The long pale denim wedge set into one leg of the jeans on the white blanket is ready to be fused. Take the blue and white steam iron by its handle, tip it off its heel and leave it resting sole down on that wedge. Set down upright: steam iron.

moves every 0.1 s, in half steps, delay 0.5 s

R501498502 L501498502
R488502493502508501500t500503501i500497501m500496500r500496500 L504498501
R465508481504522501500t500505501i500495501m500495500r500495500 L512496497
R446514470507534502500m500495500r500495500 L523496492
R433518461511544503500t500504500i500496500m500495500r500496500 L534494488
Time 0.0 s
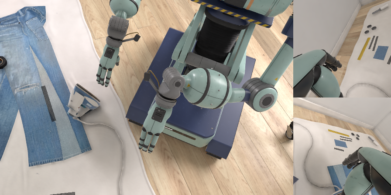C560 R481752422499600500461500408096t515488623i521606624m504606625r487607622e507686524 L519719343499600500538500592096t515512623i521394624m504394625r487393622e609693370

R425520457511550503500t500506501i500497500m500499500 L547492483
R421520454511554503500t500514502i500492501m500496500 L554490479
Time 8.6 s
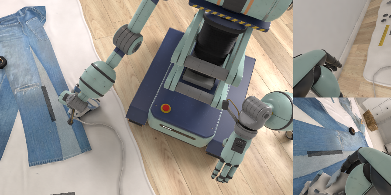C560 R436796406520594529413503550042t515518624i521576626m504576625r488579622e499707433 L577717319499600500538500592096t515512623i521394624m504394625r487393622e663696363

Rt502527493i499485495m500492497r500496499
R502496514500496500500t501523493m500492498r500495499
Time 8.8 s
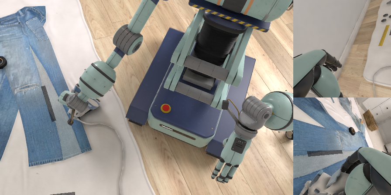C560 R436796406520594529413503550042t515517624i521572626m504576626r488579622e499707433 L577717319499600500538500592096t515512623i521394624m504394625r487393622e663696363

R506496536500486500500t501525492i499486496m500491497
R510496559501476502500t501528490i499485495m501490497r500495499
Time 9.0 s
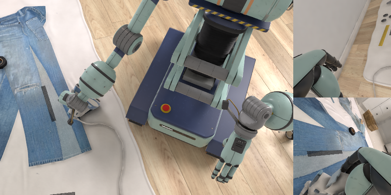C560 R436796406519594529413503550041t515517624i521571626m504576626r488578622e499707433 L577717319499600500538500592096t515512623i521394624m504394625r487393622e663696363

R513498577501468502500t499527491i499484495m501490497r500495499
R514498586500464500500t498529490i499480494m501487497
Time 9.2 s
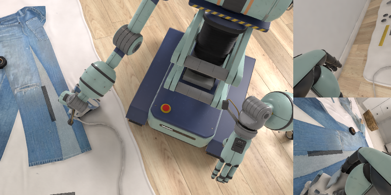C560 R436797406520594529413503550031t516524623i522567625m504574625r488577622e499707433 L576717319500600500538500592096t515512623i521394624m504394625r487393622e663696363

R515498591500462500500t496529490
R515498591501462502500t495530489i500478493r501497500
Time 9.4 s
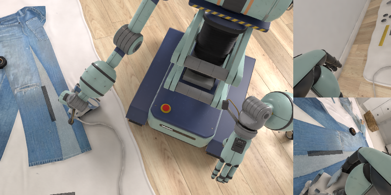C560 R436797407519594529412503548030t517525623i521567625m504574625r487576621e499708434 L577717319499600500538500592096t515512623i521394624m504394625r487393622e663696363

R516498587501464502500
R514498579500468500500
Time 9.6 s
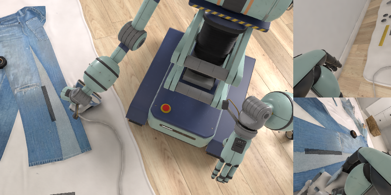C560 R437797414516594531408503539029t520526623i521568625m504573625r487574621e503713443 L577717319500600500538500592096t515512623i521394624m504394625r487393622e663696363

R512498571498472501500t493531488m500488496r500497500
R510498564500474500500
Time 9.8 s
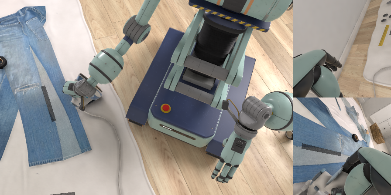C560 R438797422512594532404503527029t521526623i520568625m504572625r487573621e507716455 L577717319500600500538500592096t515512623i521394624m504394625r487393622e663696363

R509498556500478500500e501484564
R505498540500484500500t492531488m501488496r500496499e496486545
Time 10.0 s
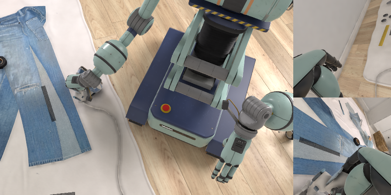C560 R440797431507594534401503514028t521526623i520567625m504572625r488572621e511718468 L577717319500600500538500592096t515512623i521394624m504394625r487393622e663696363

R502498522
hold
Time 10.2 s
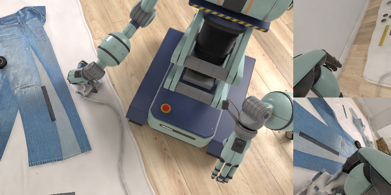C560 R441796438504594534400503504028t521526623i520567625m504572625r488572621e513717479 L577717319499600500538500592096t515512623i521394624m504394625r487393622e663696363

hold
Rt494524492i500484495m501491497r501497500
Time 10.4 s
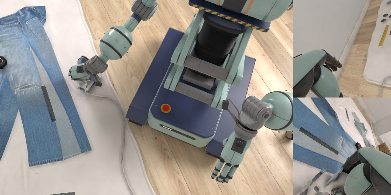C560 R442797444501594535400503495029t521526623i520567625m504572625r488572621e515716487 L577717319499600500538500592096t515512623i521394624m504394625r487393622e663696363

Rt497508498i500495499m500497499r500499500
Rt500499500i500501500m500501500r500501500
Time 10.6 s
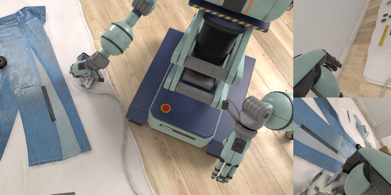C560 R443797448500594535400503491029t520525623i520567625m504572625r487572621e515714493 L577717319500600500538500592096t515512623i521394624m504394625r487393622e663696363

hold
Rt499500500i500501500m500501500r500501500
Rt498499500m500501500r500501500
Rt498497500i500502500m500503500r500503500
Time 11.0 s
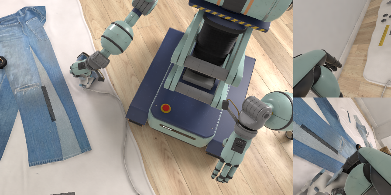C560 R443797448500594535400503491029t520525624i520567625m504572625r488572622e515714493 L577717319499600500538500592096t515512623i521394624m504394625r487393622e663696363

Rt496493500i500509499m500506500r500507500
Rt494488500i500514499m500509500r500509500
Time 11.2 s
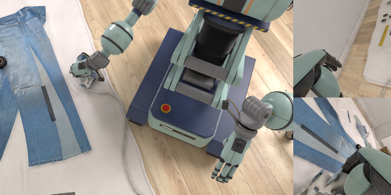C560 R443797448500594535400503491032t521524624i520568626m504573625r488573622e515714493 L577717319499600500538500592096t515512623i521394624m504394625r487393622e663696363

Rt492484500i500514500m500510500r500511500
Rt492483500i500510501m500510500r500511500
Rt497491500i500506500m500507500
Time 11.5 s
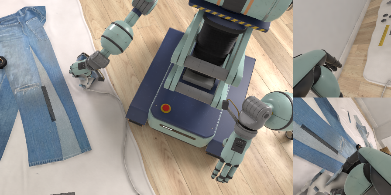C560 R443797448500594534401503490033t522523624i521569626m504574625r488574621e515714494 L577717319499600500538500592096t515512623i521394624m504394625r487393622e663696363

Rt501499501m500503500r500503500
Rm500499500r500499500
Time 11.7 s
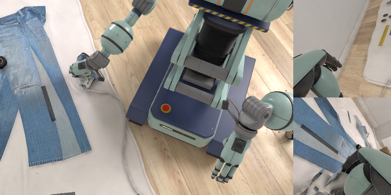C560 R443797448499594534401503490042t521519624i521575625m504578626r487579622e515714494 L577717319499600500538500592096t515512623i521394624m504394625r487393622e663696363

R499498498m500499500
R495494491502510501500
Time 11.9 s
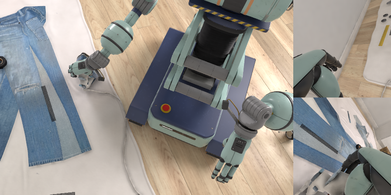C560 R443796448499594535401503490061t515508624i521584625m504585626r487586622e515714494 L577717319499600500538500592096t515512623i521394624m504394625r487393622e663696363

R490492480509522504500t500501500
R488494466518524503500
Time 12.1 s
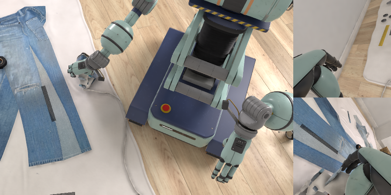C560 R443796448499594535401503490071t513502624i521588625m504589626r487591622e515714494 L577717319499600500538500592096t515512623i521394624m504394625r487393622e663696363

R491498455525518501500
R497506453533500499500
